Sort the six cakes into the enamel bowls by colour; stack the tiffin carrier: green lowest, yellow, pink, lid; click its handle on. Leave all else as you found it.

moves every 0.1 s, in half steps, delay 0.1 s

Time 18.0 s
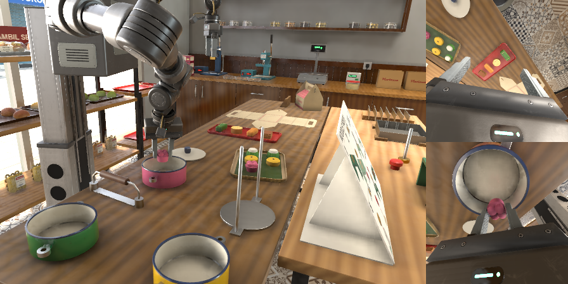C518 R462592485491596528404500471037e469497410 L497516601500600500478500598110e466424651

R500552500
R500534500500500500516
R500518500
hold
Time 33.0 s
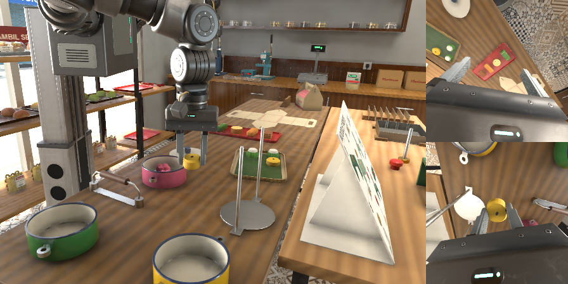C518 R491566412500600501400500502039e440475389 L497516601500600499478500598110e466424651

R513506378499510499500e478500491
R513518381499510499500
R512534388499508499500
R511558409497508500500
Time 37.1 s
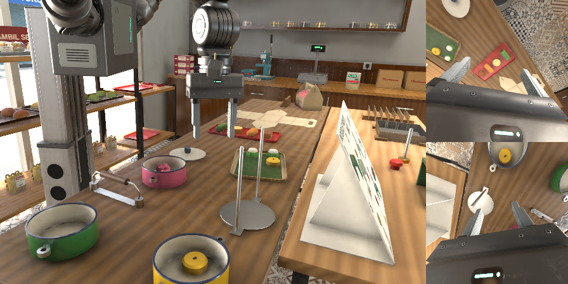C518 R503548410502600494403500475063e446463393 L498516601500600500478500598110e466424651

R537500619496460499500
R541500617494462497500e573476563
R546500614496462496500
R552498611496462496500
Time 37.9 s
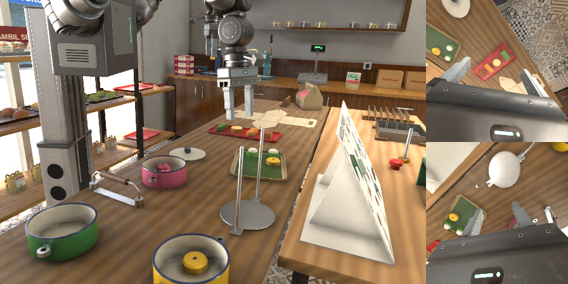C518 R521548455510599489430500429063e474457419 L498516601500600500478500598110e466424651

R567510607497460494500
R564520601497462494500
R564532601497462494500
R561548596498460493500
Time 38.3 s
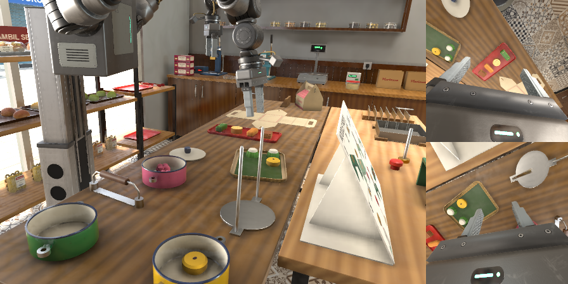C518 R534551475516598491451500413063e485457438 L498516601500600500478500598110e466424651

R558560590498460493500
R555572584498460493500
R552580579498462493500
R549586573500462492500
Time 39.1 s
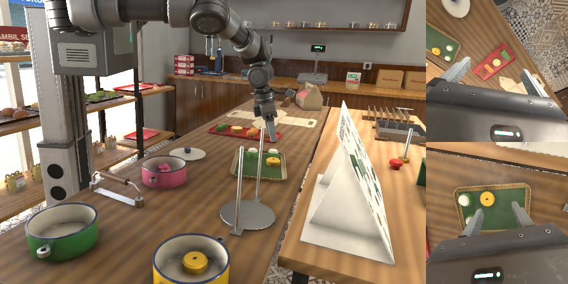C518 R555580508526596501502500400063e497480469 L498516601500600500478500598110e466424651

R528558543500476494500
R518532525500486497500
hold
hold
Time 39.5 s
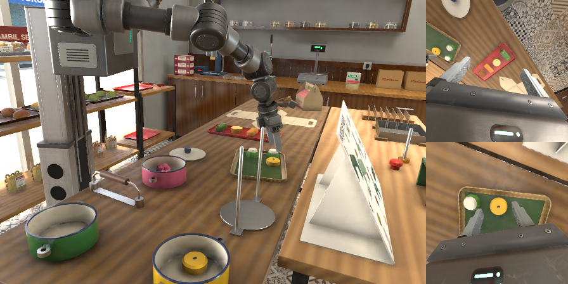C518 R560589515528596505516500401063e497491480 L498516601500600499478500598110e466424651

R498500496501500499500
hold
hold
R500500500
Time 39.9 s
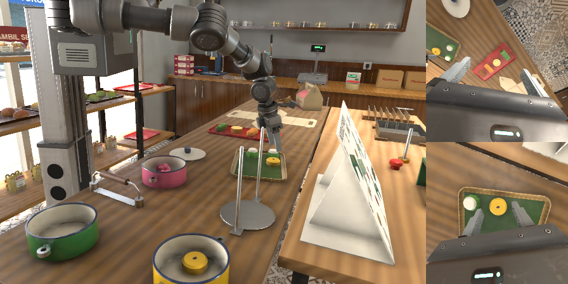C518 R559589515529596505516500401063e497491479 L498516601500600500478500598110e466424651

R499516501
R497542500
R496560502e493558513
R497560500e492562512
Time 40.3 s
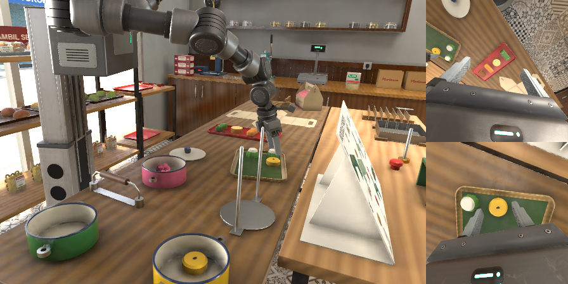C518 R559594515529596505516500401063e496494480 L497516601500600499478501598110e466424651

R499552499
R500538500
R500520500
R500508500
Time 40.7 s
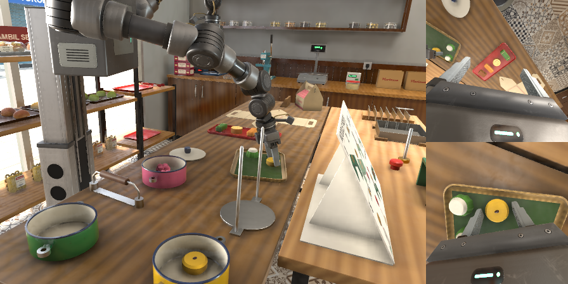C518 R559604515529596505516501401063e494504482 L498516601500600500478500598110e466424651

hold
hold
R500500500500500500477
hold
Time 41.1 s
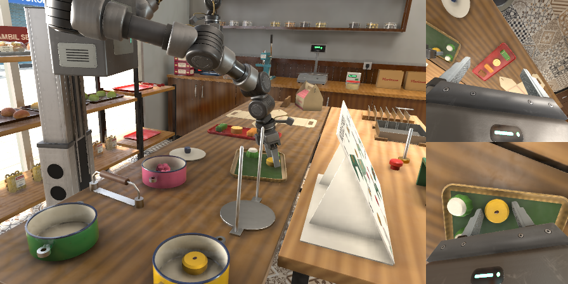C518 R559604515529596505516500401063e494505483 L498516601500600500478500598110e466424651

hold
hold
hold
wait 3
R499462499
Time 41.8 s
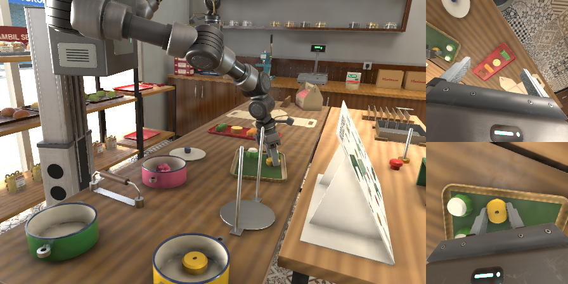C518 R559604515529596505516500401041e494505483 L498516601500600500478500598110e466424651

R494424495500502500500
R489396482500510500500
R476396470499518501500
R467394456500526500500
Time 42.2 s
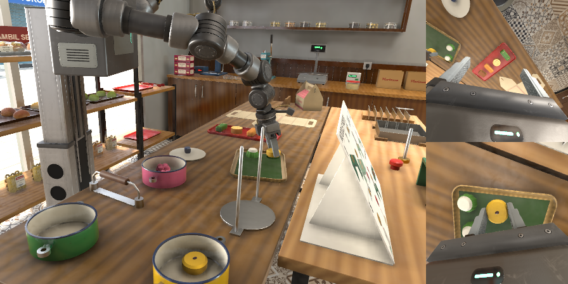C518 R558593514529596504514500401044e496495477 L498516601500600499478501598110e466424651

R458396445500530500500
R453402437500532500500
R450406434499534501500
R447410431500534503500e479428429
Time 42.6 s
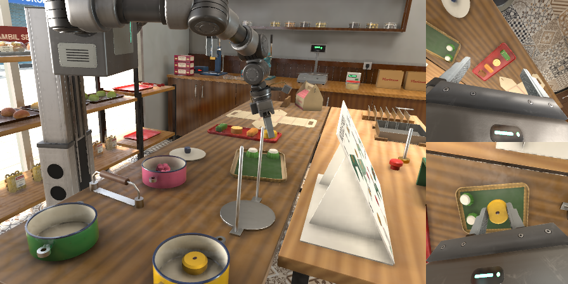C518 R551573504530595499495500400041e496480462 L498516601500600499478501598110e466424651

R444412428500532503500
R441416423499532501500
R439424421499532501500e465432435
R435434415500534500500e460430435
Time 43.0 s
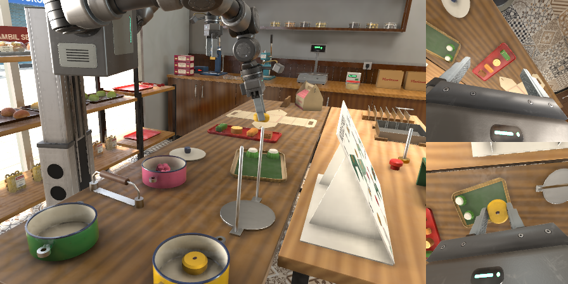C518 R540556491529595492474500403041e491467448 L498516601500600499478501598110e466424651

R430446410500534500500e452430434
R426458406500534503500e448440432
R423470401500534503500e445456427
R422482399500532503500e445476424
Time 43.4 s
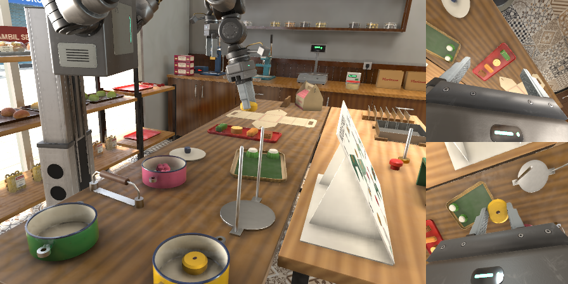C518 R527544474527595487454501411041e482454435 L498516601500600499478500598110e466424651

R421492397499532501500e442486421
R426498398499532501500e440482430
R430500396500534500500e435484431
R435500393500534500500e430496426
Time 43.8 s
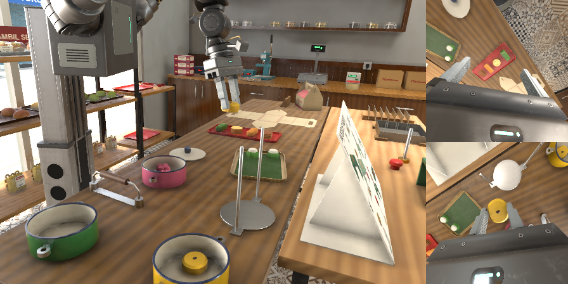C518 R512542454523595481436500423041e471449420 L498516601500600499478500598110e466424651

R441500390499532501500e427510423
R452500384500532503500e424518426
R462500380500532503500
R475506378500532500500
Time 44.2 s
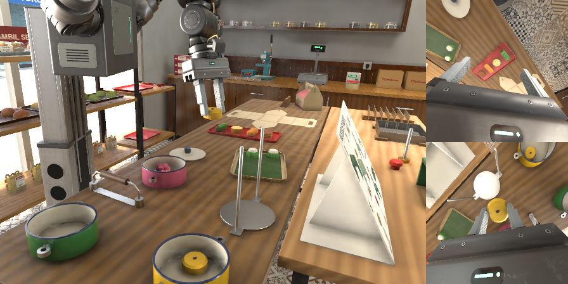C518 R501542433518596477420500439041e457450405 L497516601500600499478501598110e466424651

R482512379499532499500
R488528384497532500500
R491542390499532501500
R492560394499532501500
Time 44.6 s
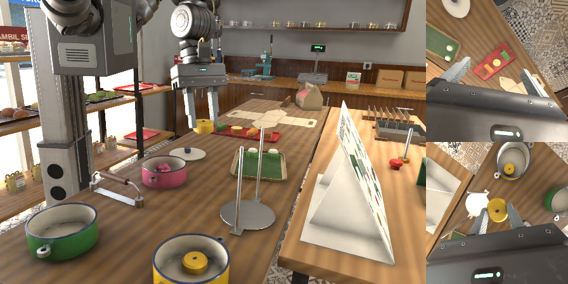C518 R497544409513596474409500458041e443458394 L497516601500600499478500598110e466424651

R492570400500532500500
R493578405499532499500
R493582408499532499500e497554489
R493584411499532499500e498562490
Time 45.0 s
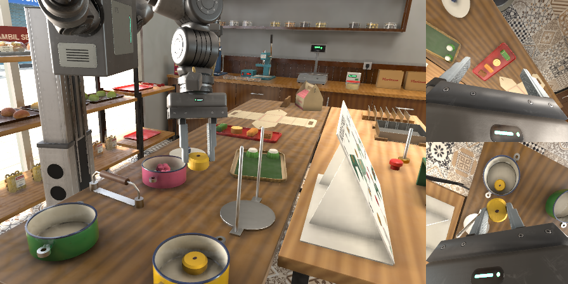C518 R495558389506596472402500479041e440467389 L498516601500600499478500598110e466424651

R493584414499530499500e505568494
R494582418499530499500e511562500
R495578424499528499500e516554504
R496566436499524499500e520548508 Le500502500
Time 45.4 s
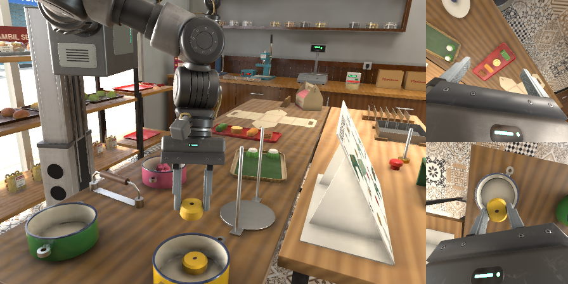C518 R493574372499596471400499500041e440479388 L498516601500600499478500598110e466424651

R497552448499520499500e516542509
R502530472e513526507
R500512489e501514501
hold
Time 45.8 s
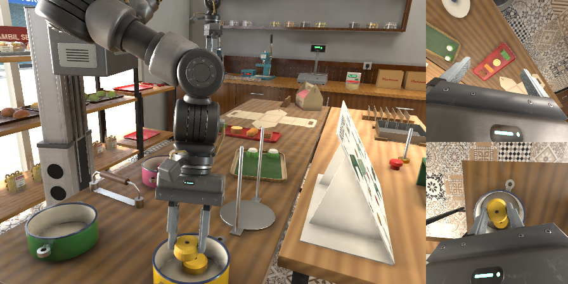C518 R492585361495596471401500514041e444487390 L498516601500600500478500598110e466424651

hold
hold
hold
R503536500500504500500
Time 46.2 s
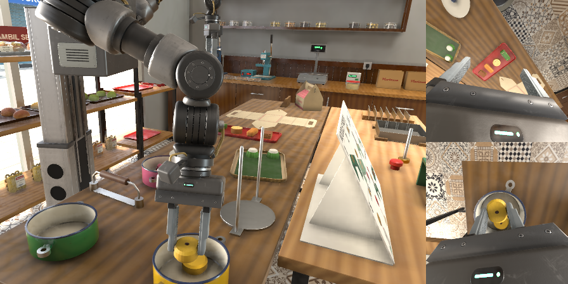C518 R492585361496596471401500514041e443488390 L497516601500600500478500598110e466424651

R503568500500506500500
R503582500500506500500
R503572500
R500554500
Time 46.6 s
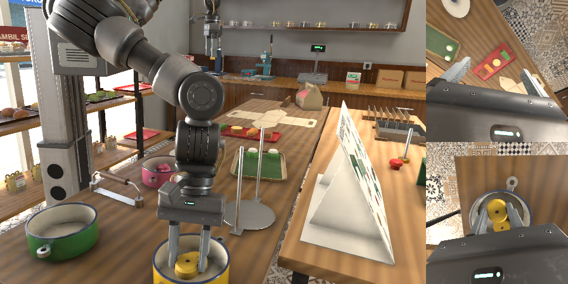C518 R492593361495596471401500517041e447493392 L497516601500600500478500598110e466424651

R497534500500500500514
R499516501
hold
hold
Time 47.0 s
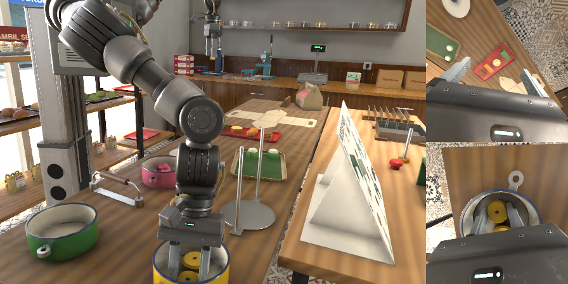C518 R492603361495596471402500518045e450499394 L498516601500600500478500598110e466424651

hold
hold
R500462500
R500424500500500500509
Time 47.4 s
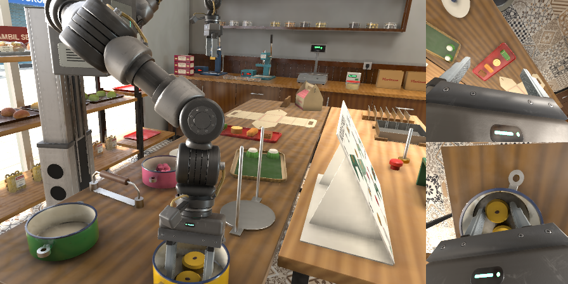C518 R493603361495596471402500517055e450499394 L498516601500600500478500598110e466424651

R500392500
R499384504e468436478
R499384518e470436483
R497394538503500500500e471444487
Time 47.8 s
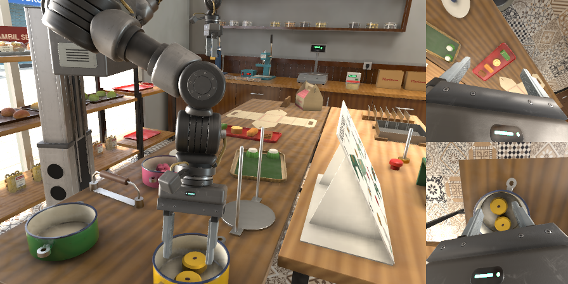C518 R493586361495596471402500517064e444489390 L498516601500600500478500598110e466424651

R495420569506500500500
R495446599508500500500
R494472618511500500500e497476500
R493488625511500500500e507480504
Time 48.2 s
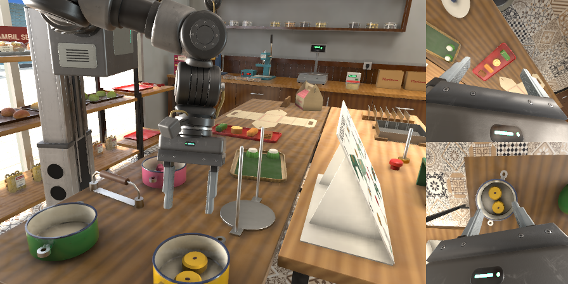C518 R492569373496596474401501517064e439480388 L498516601500600500478500598110e466424651

R494498626513500501500e519480509
R493502628513500501500e524482512
R493502625513500498500e527482515
R493502628513500498500
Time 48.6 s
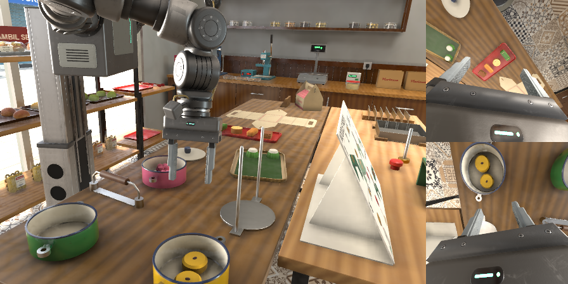C518 R491567397497598481401500517064e442476389 L498516601500600500478500598110e466424651

R493502628514500500500
R496502627513500501500
R502502627513500498500
R507502627513500498500
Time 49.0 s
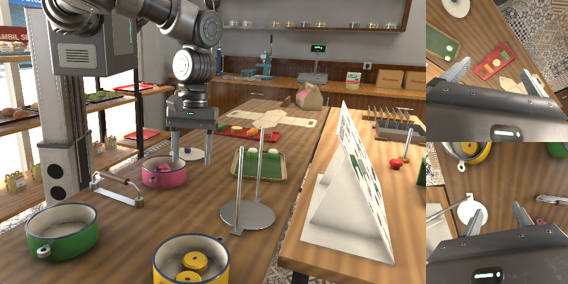C518 R490567421498599489401500517064e449475393 L497516601500600500478500598110e466425651

R518502624513498498500e567496546
R530502621513498501500e576496560
R545506616511500500500e576500562
R555514614513500498500e573512568
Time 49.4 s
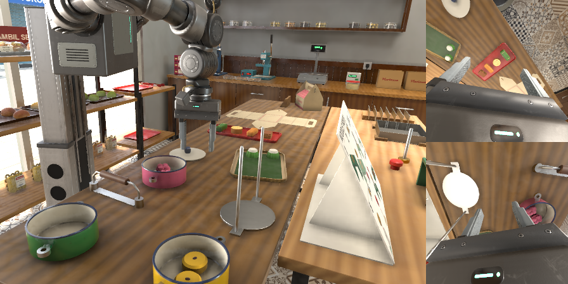C518 R493568445500600496401500516064e462474402 L498516601500600500478500598110e466424651

R558520608513500498500e567514568
R559524607513500498500
R557526606511500497500
R559528607511500497500
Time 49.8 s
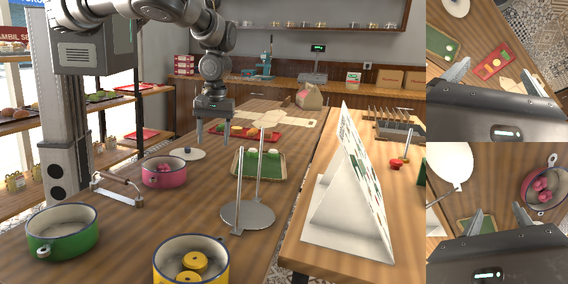C518 R504571466500600504401500516064e476477416 L498516601500600500478500598110e466424651

R557526606511500497500
R557526606513498498500
R556528604511498497500
R557528606511500497500e540530586
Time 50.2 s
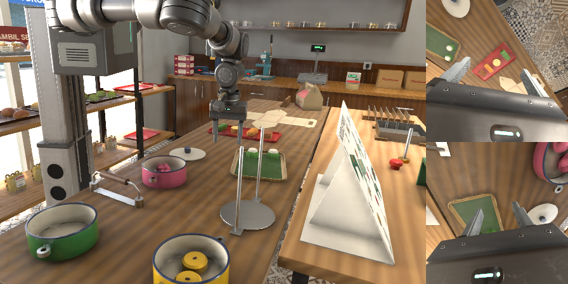C518 R515576487501599511401500516064e486483431 L498516601500600500478500598110e466424651

R559528604511500497500e536524591
R559526607511500497500
R559526607511500497500
R557528606511500497500
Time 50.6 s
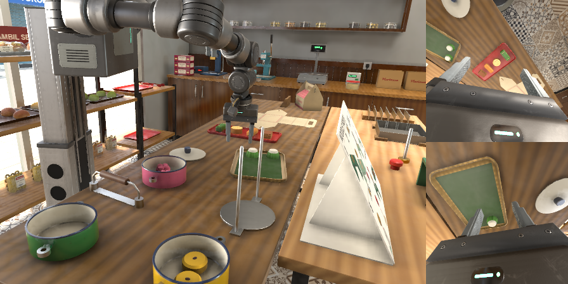C518 R527582508503598518401500515064e493489449 L498516601500600500478500598110e466424651

R556526599511500497500
R551524594511500497500
R544520579508500497500
R536518564507500498500
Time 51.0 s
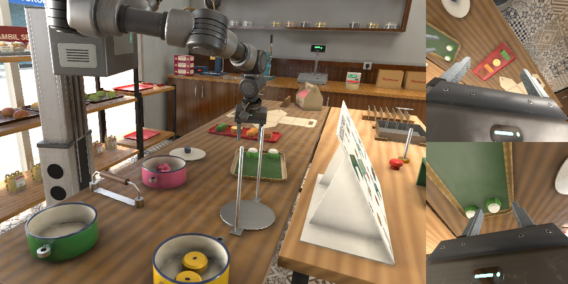C518 R537587528504597526401500515064e496496468 L498516601500600500478500598110e466424651

R523510537504500498500
hold
hold
hold
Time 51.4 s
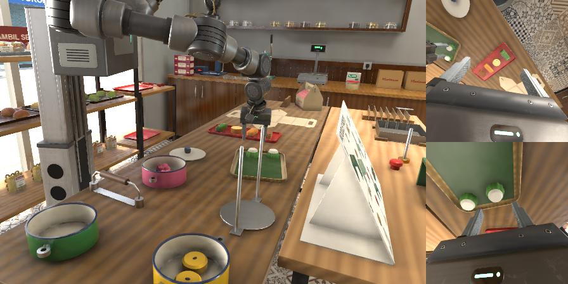C518 R542590537504596529401500515064e496499479 L498516601500600499478501598110e466424651

hold
hold
R499526501
R499552501
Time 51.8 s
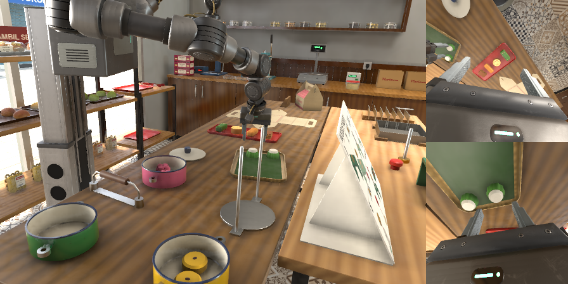C518 R542590536504596529401500515064e496499479 L498516601500600500478500598110e466424651

R497566500
R500556497
R500542500
R500530500
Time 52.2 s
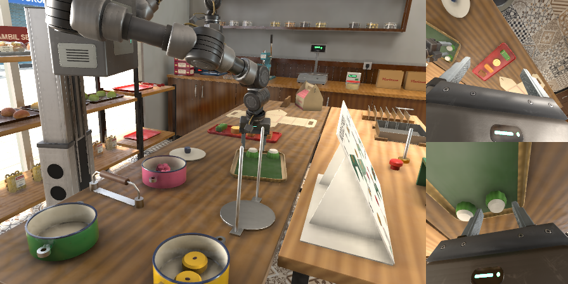C518 R542600537504596529401500515064e494506483 L498516601500600500478500598110e466424651

hold
R500504500
hold
R501500499500500500476
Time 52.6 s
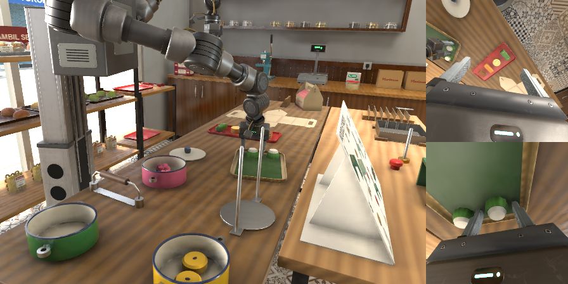C518 R542604537504596529401500515064e493509485 L498516601500600499478500598110e466424651

R500500500
hold
hold
R500500500500500500497
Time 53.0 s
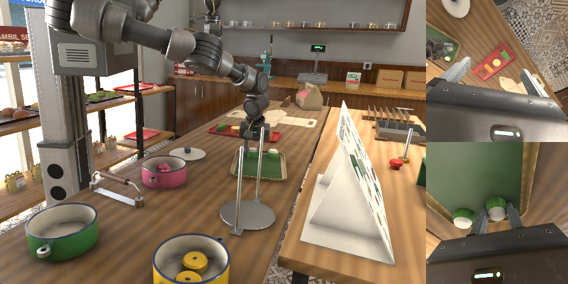C518 R542604537504596529401500515040e493509485 L498516601500600500478500598110e466424651

hold
hold
hold
R497462497
R491428489
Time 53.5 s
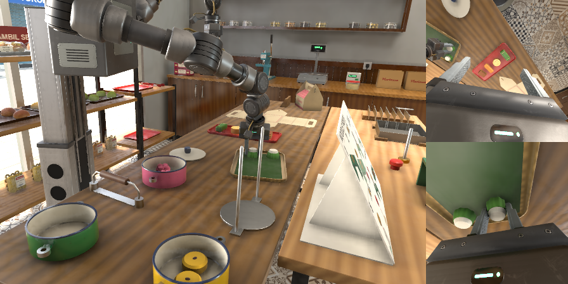C518 R542604537504596529401500515038e493509485 L498516601500600500478500598110e466424651

R477410463
R455424436500498500500
R442448413500496500500e497458369
R434470403
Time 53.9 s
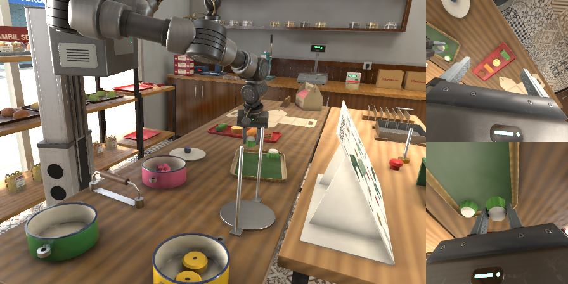C518 R539592533505596529401500515038e495500469 L498517601500600499478501598110e466424651

R430488399501496501500
R429496401501496501500
R429500398500496503500
R430498399499496501500e455490395
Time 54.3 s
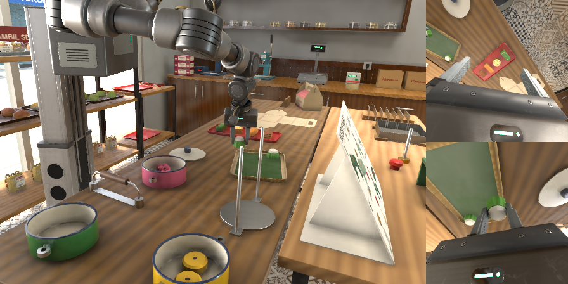C518 R525586512504596529401501512038e491496444 L498516601500600499478501598110e466424651

R427498396499496501500e448490397
R429498401500496500500e440488397
R429500398501496501500e434494403
R431500400501496501500e430492410
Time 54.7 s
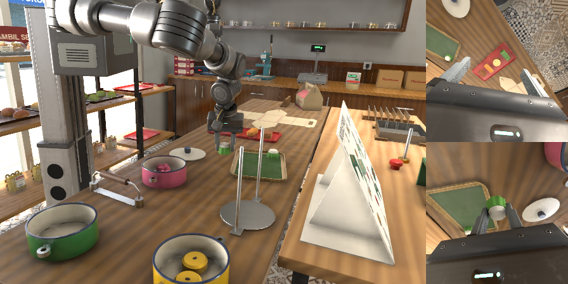C518 R511586492503596529400501510038e481494423 L498516601500600499478501598110e466424651

R429498398499496501500
R429498401500496500500
R430498402500496500500
R430500402
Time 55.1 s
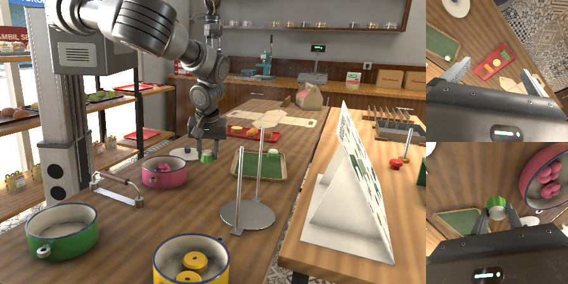C518 R497585472503596529400501507038e465493405 L498516601500600499478500598110e466424651

R431500400499496501500
R430500399
R430498399501496501500
R427498399501496501500
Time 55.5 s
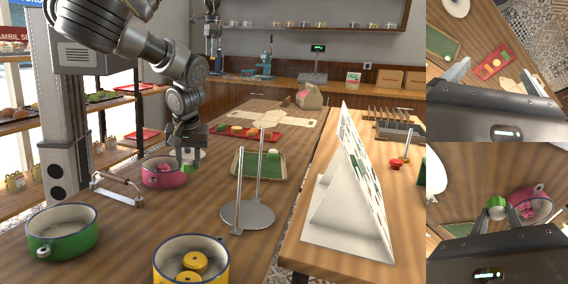C518 R484585453502596529400501505038e446491391 L498516601500600499478500598110e466424651

R429500401500496500500
R426500403
R420500409499496501500
R414500419
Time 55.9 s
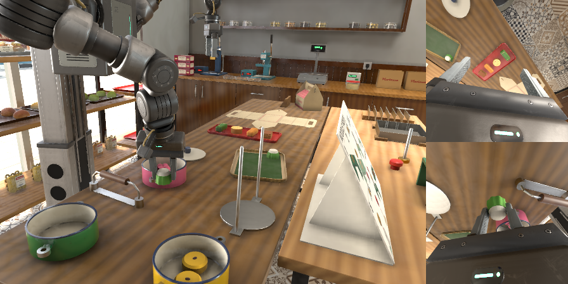C518 R469585433501596530400500503038e423489383 L498516601500600499478500598110e466424651

R404500427500496500500
R399500433500496500500e384490496
R396498438e384492504
R393500444500498500500e384498510
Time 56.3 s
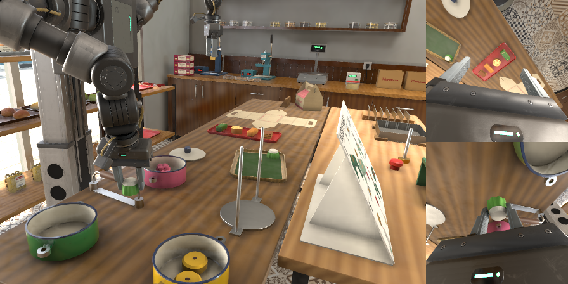C518 R454585419500596530400500500038e401487380 L498516601500600499478500598110e466424651

R396498447500498500500
R402500452500496500500
R416500458
R432500467499498501500
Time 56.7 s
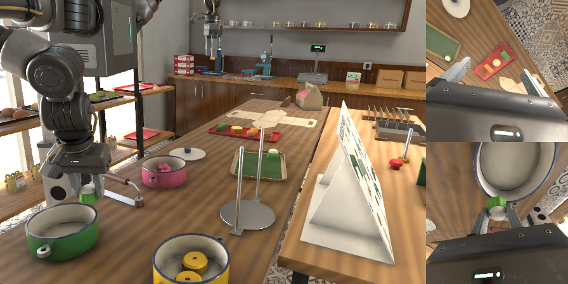C518 R431585407500596530400501498038e380485383 L497516601500600499478500598110e466425651

R461500480
hold
R500500500
hold
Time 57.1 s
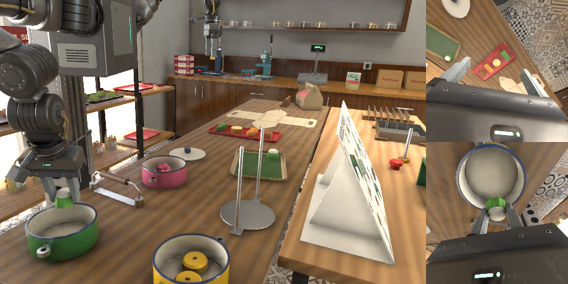C518 R422585402499596529400500497038e372483385 L497516601500600500478500598110e466425651

hold
R500504500
R500534503e515512495 Le501500501
R502564504e534522490
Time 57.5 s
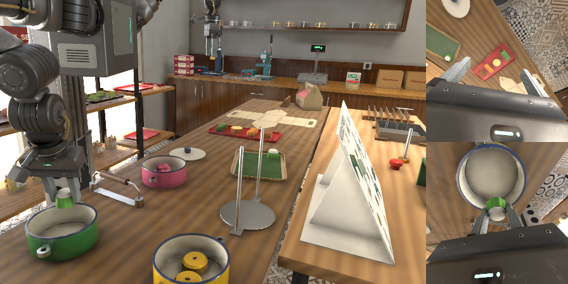C518 R422585403499596529400500497038e372483385 L498516601500600500478500598110e466425651

R503578503e549518486
R501570499e558504485
R499554499e553498487
R500534500500500500515
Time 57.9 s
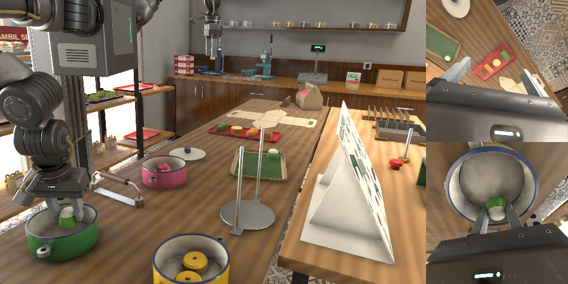C518 R422599403499596529400500497038e381486382 L498516601500600500478500598110e466425651

R499516501
hold
hold
hold
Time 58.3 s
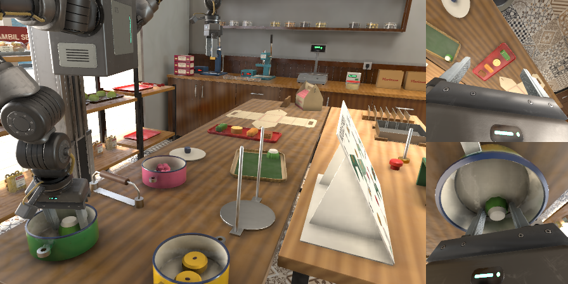C518 R422603403499596529400500497053e386486381 L498516601500600500478500598110e466425651

hold
R500462500
R503424503500498500511
R513404518499494499500
